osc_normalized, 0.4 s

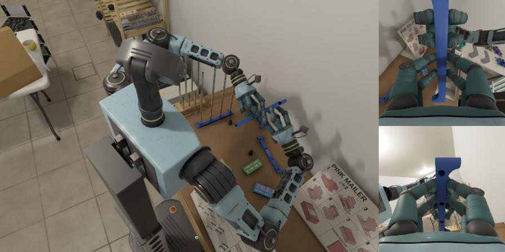R 467 -144 514, 16 88 45, 94 1 -33, 14, tips 19 -15 131, 19 14 131, -19 14 131, -19 -16 131. L 450 -105 470, -17 -88 -45, -94 2 33, 13, tips 19 14 131, 19 -15 131, -19 -15 131, -19 15 131. Base. Camera -171 -421 1273, 39 45 -81, 75 -66 -1

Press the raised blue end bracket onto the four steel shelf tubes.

[0.000, 0.000, 0.000, 0.000, 0.000, 0.000, 0.72, 0.000, -0.047, 0.014, 0.006, 0.068, 0.018, 0.006, 0.060, 0.015, 0.006, -0.067, 0.016, 0.000, 0.000, 0.000, 0.000, 0.000, 0.000, 0.99, 0.000, -0.075, -0.051, 0.000, 0.111, -0.090, 0.000, 0.110, -0.092, 0.000, -0.111, -0.090, 0.000, 0.000, 0.000]
